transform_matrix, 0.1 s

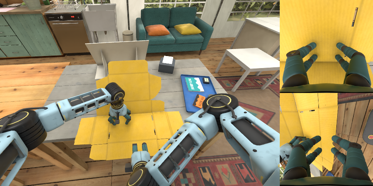R 301 -25 849, 61 -1 -80, -80 1 -61, 25, tips 19 -21 130, 19 21 131, -19 21 131, -19 -20 131. L 505 62 798, 0 0 -100, 1 100 0, 49, tips 19 33 131, 19 -33 131, -19 -33 131, -19 33 131. Base. Head -6 46. Camera 130 -8 1391, 69 -7 -72, -10 -99 0
right matrix: -0.017 -0.795 0.606 0.301 -1.000 0.012 -0.012 -0.025 0.002 -0.606 -0.795 0.849; gripper: 0.025; thumb: 0.019 -0.021 0.130; index: 0.019 0.021 0.131; middle: -0.019 0.021 0.131; ring: -0.019 -0.020 0.131
left matrix: -1.000 0.013 0.002 0.505 0.013 1.000 0.001 0.062 -0.002 0.001 -1.000 0.798; gripper: 0.049; thumb: 0.019 0.033 0.131; index: 0.019 -0.033 0.131; middle: -0.019 -0.033 0.131; ring: -0.019 0.033 0.131
base: 0.000 0.000 0.000
head: -0.101 0.800

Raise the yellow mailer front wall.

right matrix: -0.016 -0.797 0.603 0.303 -1.000 0.011 -0.012 -0.026 0.003 -0.603 -0.797 0.825; middle: -0.019 0.020 0.131; ring: -0.019 -0.021 0.131
left matrix: -1.000 0.019 -0.002 0.504 0.019 1.000 0.003 0.063 0.002 0.003 -1.000 0.787; gripper: 0.054; thumb: 0.019 0.035 0.131; index: 0.019 -0.036 0.132; middle: -0.019 -0.039 0.132; ring: -0.019 0.033 0.132
